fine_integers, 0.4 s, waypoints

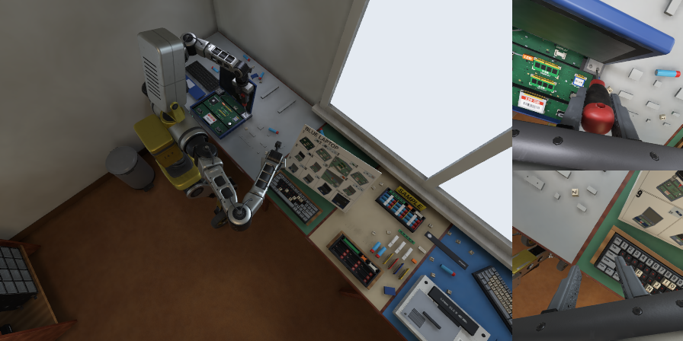R 304 -356 173, 16 20 -97, 76 -65 0, 48. L 446 71 190, 1 0 -100, 23 -97 0, 32. Base. Camera -53 -726 1268, 23 34 -91, 79 -61 -2
30388,-35625,17304,-27290,-12637,-3544,4780,44644,7118,18993,-31188,-3613,-210,3163,0,0,0

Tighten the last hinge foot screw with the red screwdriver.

30368,-35631,17274,-27287,-12634,-3539,4780,44676,7098,18056,-30424,-7785,-224,2945,-1,3,2
